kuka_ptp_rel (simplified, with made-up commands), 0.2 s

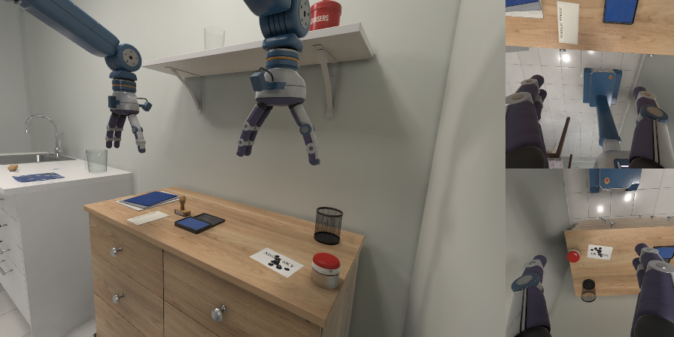R joints 158 8 84 -7 -73 -91, 559 -277 303, 0 0 -100, 0 100 0, 126, tips 0 -75 146, 12 74 147, -12 74 147. L joints 161 -5 93 5 -67 90, 533 195 279, 0 0 -100, 0 -100 0, 126, tips 0 75 145, 12 -74 147, -12 -74 147. Torso joints 757. Camera 153 -488 345, 83 54 -16, 55 -83 5

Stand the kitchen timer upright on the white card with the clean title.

R: PTP_REL {A1 0.04, A2 -0.03, A3 0.25, A4 0.04, A5 0.14, A6 -0.03}
R: SET_thumb({thumb_x 0.0, thumb_y 1.0, thumb_z 0.0})
R: SET_index({index_x 0.0, index_y -1.0, index_z 0.0})
R: SET_middle({middle_x 0.0, middle_y -1.0, middle_z 0.0})
L: PTP_REL {A1 0.05, A2 0.04, A3 0.28, A4 -0.04, A5 0.16, A6 0.02}
